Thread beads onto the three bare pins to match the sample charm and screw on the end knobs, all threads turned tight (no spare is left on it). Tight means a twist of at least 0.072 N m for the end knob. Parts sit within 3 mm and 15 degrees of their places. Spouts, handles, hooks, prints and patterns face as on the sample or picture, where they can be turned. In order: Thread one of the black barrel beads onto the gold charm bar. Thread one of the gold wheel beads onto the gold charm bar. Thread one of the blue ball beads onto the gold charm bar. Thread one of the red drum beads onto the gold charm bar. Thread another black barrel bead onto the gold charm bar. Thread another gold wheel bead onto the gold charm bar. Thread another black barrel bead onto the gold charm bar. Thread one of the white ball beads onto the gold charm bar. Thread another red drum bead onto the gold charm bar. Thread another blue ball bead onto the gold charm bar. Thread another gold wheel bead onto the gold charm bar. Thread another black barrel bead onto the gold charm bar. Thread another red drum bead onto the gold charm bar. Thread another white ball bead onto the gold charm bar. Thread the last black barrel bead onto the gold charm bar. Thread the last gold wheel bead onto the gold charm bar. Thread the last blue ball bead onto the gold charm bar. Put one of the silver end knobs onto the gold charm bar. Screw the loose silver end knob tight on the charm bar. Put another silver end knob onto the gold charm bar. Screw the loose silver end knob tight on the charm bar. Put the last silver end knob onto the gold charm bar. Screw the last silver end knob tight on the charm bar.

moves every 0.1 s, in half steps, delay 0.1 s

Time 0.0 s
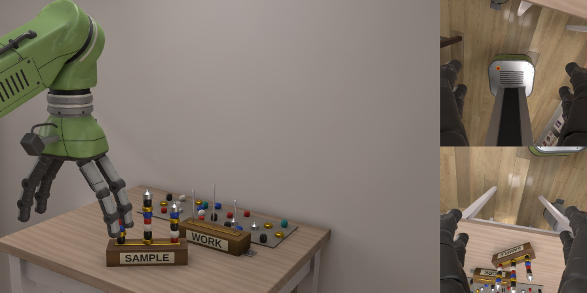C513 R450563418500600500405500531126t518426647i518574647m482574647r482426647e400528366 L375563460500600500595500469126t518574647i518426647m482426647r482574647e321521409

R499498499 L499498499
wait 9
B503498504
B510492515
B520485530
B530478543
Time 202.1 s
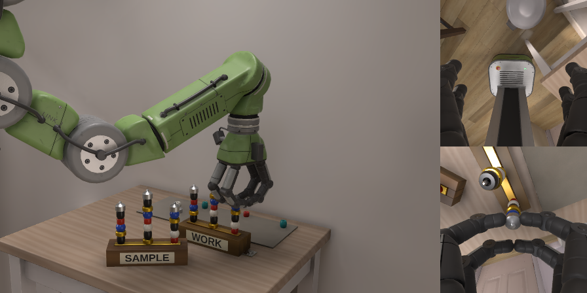C513 R512580479500600500586500551013t518485631i518514630m482508628r482492628e450544441 L359563510500600500598500519126t518574647i518426647m482426647r482574647e336522440

R487500493500578500500t500502499i500498499m500503501r500497501
R493500496500544500500t500501500
R496498499500520500500i500499500m500499500r500501500
R497498497500508500500t500500499i500501500
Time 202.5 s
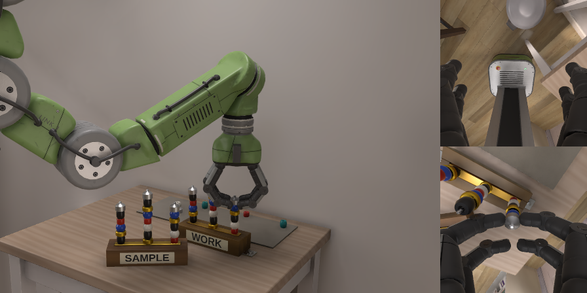C513 R509580478501600500600499494014t518484631i518514630m482511629r482488629e448546441 L359563510500600500598500519126t518574647i518426647m482426647r482574647e336522440

Rt500499499m500500499r500500499
Rt500498500i500502500m500502500r500498500
Rt500497500i500503500m500503500r500497500e496470496
R499498499t500496500i500505500m500506500r500494500
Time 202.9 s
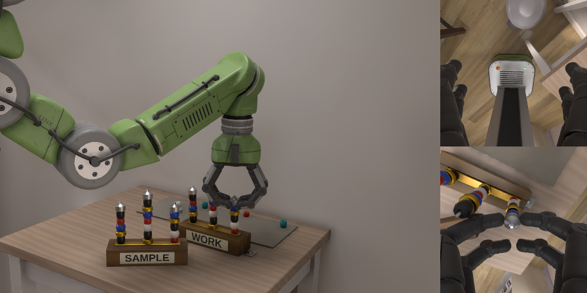C513 R509580478500600500600499490016t518483631i518515630m482511629r482488629e448546440 L359563510500600500598500519126t518574647i518426647m482426647r482574647e337522440

Rm500507501r500493501e496470496
Ri500503500m500506501
R500498497500492500500m500504501r500496501
R501498499500480500500r500498501
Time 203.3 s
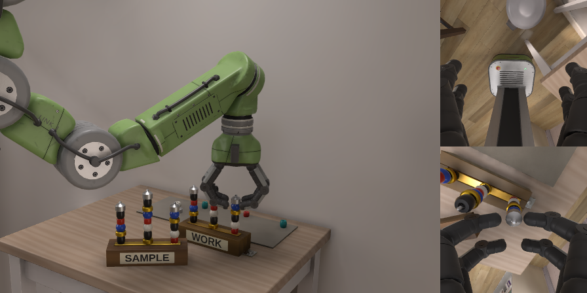C513 R509580478500600500600500491025t518479631i518520631m482518629r482482629e448546441 L359563510500600500598500519126t518574647i518426647m482426647r482574647e337522440

R507498498500448500500t500501500m500502501
R511498500500414500500
R513498504500396500500
R513498507500392500500
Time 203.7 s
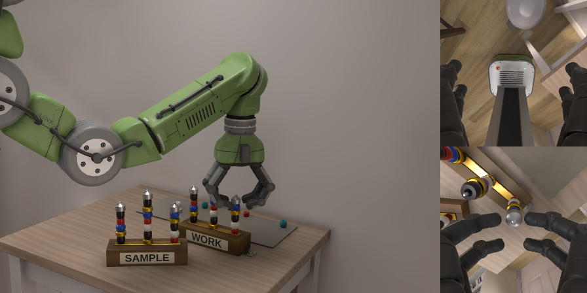C513 R511580478500600499596500529025t518479631i518520631m482520630r482480630e449544441 L359563510500600500598500519126t518574647i518426647m482426647r482574647e336522440

R510498510500392500500
R509498511500392500500
R506498514500392500500
R502496516500392500500t500502500i500498500m500498500r500501500
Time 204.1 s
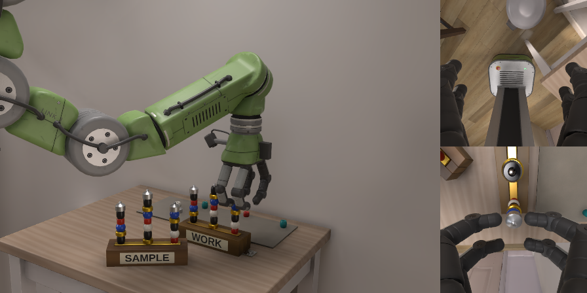C513 R514580481500600499543500590025t518480631i518520631m482520631r482480630e451540442 L359563510500600500598500519126t518574647i518426647m482426647r482574647e336522440

R497496514500392500500t500505500i500495500m500495500r500505500
R495498514500394500500t500505500
R494498509500422500500t500504500i500495500m500495500r500505500
R496498504500456500500t500503500i500496500m500496500r500504500
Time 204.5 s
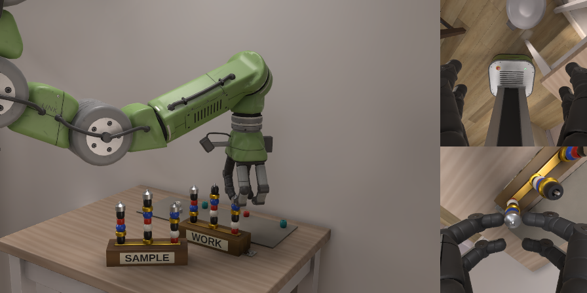C513 R514580485500600499463501593017t518484631i518517631m482517631r482483630e451536444 L359563510500600500598500519126t518574647i518426647m482426647r482574647e336522440

R499498499500488500500t500502498i500494497m500494497r500505497
R500498494500514500500t500506495i500487492m500489493r500511493
R501498490501552499500t500507494i500485490m500488492r500512492
R504498484501588499500t500507496i500486492r500509495
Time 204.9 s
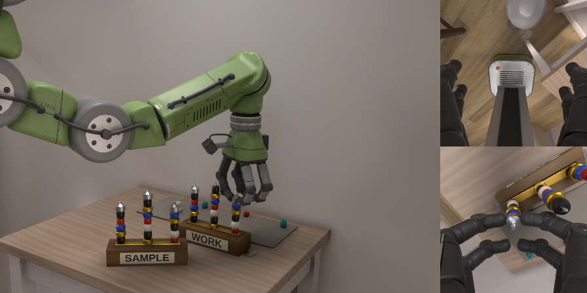C513 R513580485500600499451501587013t518486630i518515630m482510628r482490628e451536444 L359563510500600500598500519126t518574647i518426647m482426647r482574647e336522440

R503496480500604500500t500508496i500485492m500494498r500506498
R500496480501606501500t500507498i500487495m500496500r500504500
R496496482501608499500t500506498i500490496m500498501r500502501
R491498483501608499500t500504499i500493497m500500501r500500501
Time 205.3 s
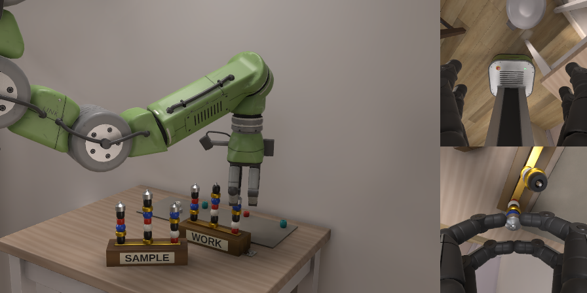C513 R514580482500600500521500598012t518486630i518513630m482506626r482494626e451540443 L359563510500600500598500519126t518574647i518426647m482426647r482574647e336522439

R488498483500608500500t500503498i500494497m500502501r500498501
R487498485500608500500t500502499i500496498m500503502r500497502
R486500489500608500500t500502499i500497498m500503501r500497501
R484500490501606501500t500502499m500503501r500497501
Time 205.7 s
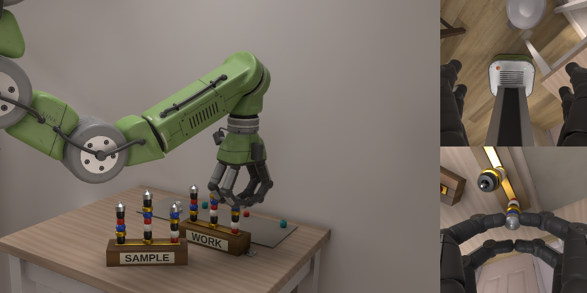C513 R512580479501600500586500551012t518485631i518513631m482508628r482492628e450544441 L359563510500600500598500519126t518574647i518426647m482426647r482574647e336522440

R487498493500578500500t500502499i500498499r500497501
R493498496500544500500t500501499i500499499m500502501r500498501
R496498499500520500500t500501500i500499500m500500501r500501500
R497498497500508500500t500501500i500501500m500499500
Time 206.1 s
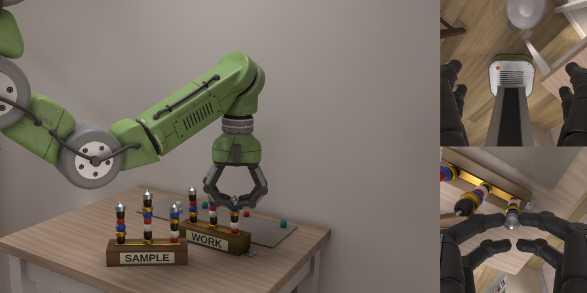C513 R509580478500600500600500494013t518484631i518513631m482511629r482489629e448546441 L359563510500600500598500519126t518574647i518426647m482426647r482574647e336522440

Rt500499500m500500499r500500499
Rt500498500i500502500m500501499r500498500
Rt500497500i500503500m500503500r500497500
Rt500496499i500505499m500506500r500494500
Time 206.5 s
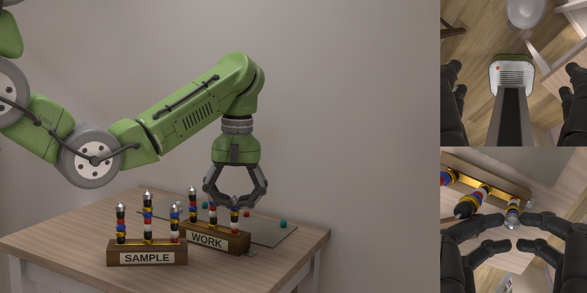C513 R509580478500600499600500490016t518483631i518515631m482511629r482489629e448545440 L359563510500600500598500519126t518574647i518426647m482426647r482574647e337522440

Ri500505500m500508501r500492501
R499498499
R499498499500494500500
R501498499500484500500m500502501r500498501e500490500 Le501502501
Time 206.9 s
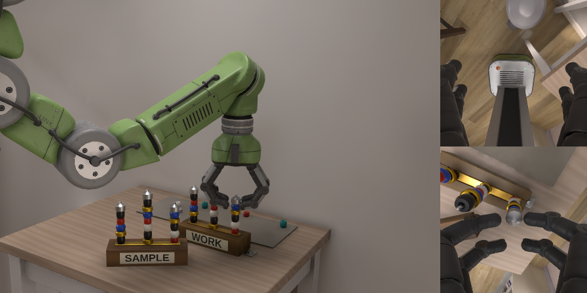C513 R509580478500600499600500490025t518479630i518520631m482518630r482482630e448545441 L359563510500600500598500519126t518574647i518426647m482426647r482574647e337522440

R506498500500456500500t500501500
R511500500500420500500
R513500501500398500500m500501500r500499500
R513498504501392501500
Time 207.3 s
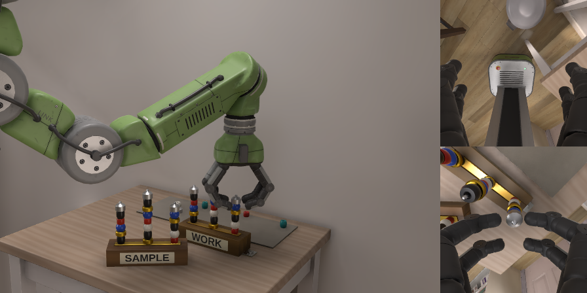C513 R511580478500600499597500525025t518479630i518520631m482520630r482480630e449543441 L359563510500600500598500519126t518574647i518426647m482426647r482574647e337522440

R511498508500392500500
R509496511500394500500
R506496514500394500500
R503498514500392500500i500499500
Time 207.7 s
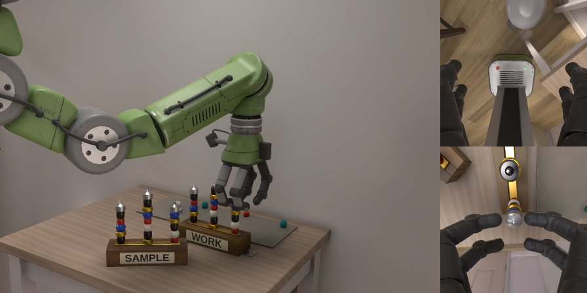C513 R514580480500600499548501588025t518480630i518520631m482520630r482479630e451539442 L359563510500600500598500519126t518574647i518426647m482426647r482574647e337522440

R499498516500392500500t500505500i500495500m500495500r500505500
R495498514500392500500
R493498510500416500500i500495500m500495500r500505500
R494498506501450501500t500503500i500496500m500496500r500504500
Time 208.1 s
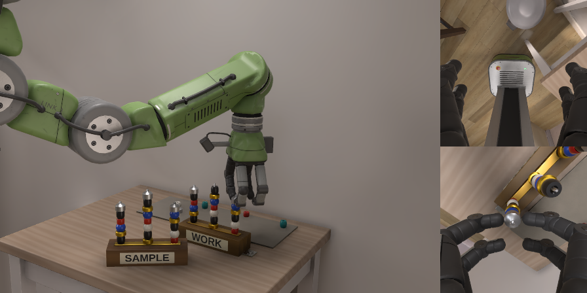C513 R514580484500600499467501595018t518483630i518517631m482517630r482483630e451536444 L359563510500600500598500519126t518574647i518426647m482426647r482574647e337522440

R499498501501482499500t500501499i500495497m500495498r500505498
R500498497501508499500t500507495i500487492m500488493r500512493
R501498490500544500500t500511492i500480486m500483488r500517488
R504496484500580500500t500509494i500484490m500488492r500512492
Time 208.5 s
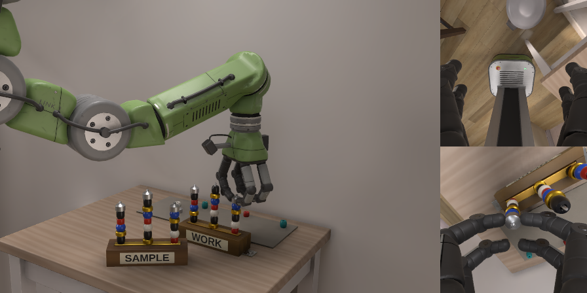C513 R514580485500600500450501587014t518485630i518514630m482511628r482489628e451535444 L359563510500600500598500519126t518574647i518426647m482426647r482574647e337522440

R503496480501600499500t501510495i500483491m500492497r500508497
R500496480501606499500t501509496i500485493m500494498r500506498
R494496480500608500500t501507497i500487494m500496499r500504499
R493498482500608500500t500506497i500489495m500498500r500502500
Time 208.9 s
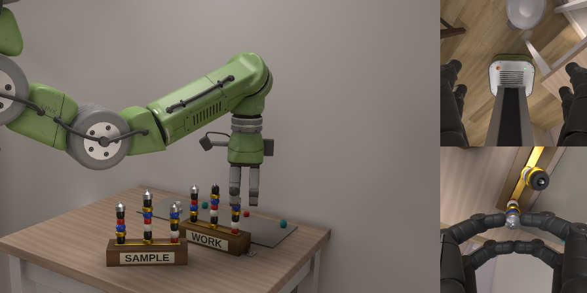C513 R514580482501600500517500598012t519485630i518514630m482506626r482494626e451539443 L359563510500600500598500519126t518574647i518426647m482426647r482574647e336522440

R491498483500606500500t500504498i500492496m500500501r500500501
R487498485500606500500t499503499i500494498m500502502r500498502
R486498489500606500500t500502499i500495498m500503502r500497502
R484498490501606501500i500496499m500504502r500496502
